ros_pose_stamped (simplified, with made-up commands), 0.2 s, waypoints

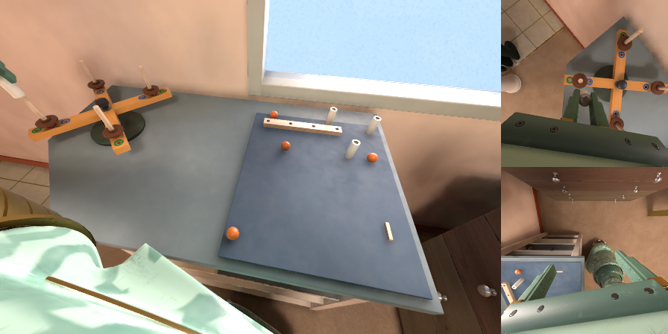R 389 -362 258, 0 0 -100, -84 -54 0, 110. L 256 693 224, 19 28 -94, 83 -55 1, 18. Base. Head 30 52. Camera 170 38 433, 53 31 -79, 50 -87 0
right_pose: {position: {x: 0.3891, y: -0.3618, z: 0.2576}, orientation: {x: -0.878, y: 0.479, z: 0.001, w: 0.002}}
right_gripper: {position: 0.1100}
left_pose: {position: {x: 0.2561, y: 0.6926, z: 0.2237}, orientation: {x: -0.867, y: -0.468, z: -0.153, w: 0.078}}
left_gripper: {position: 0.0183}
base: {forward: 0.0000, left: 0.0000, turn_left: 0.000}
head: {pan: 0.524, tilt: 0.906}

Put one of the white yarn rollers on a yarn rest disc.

right_pose: {position: {x: 0.3896, y: -0.3621, z: 0.2573}, orientation: {x: -0.878, y: 0.479, z: 0.001, w: 0.002}}
left_pose: {position: {x: 0.2526, y: 0.6996, z: 0.2185}, orientation: {x: -0.864, y: -0.473, z: -0.155, w: 0.083}}
left_gripper: {position: 0.0088}
base: {forward: 0.0000, left: 0.0001, turn_left: 0.000}
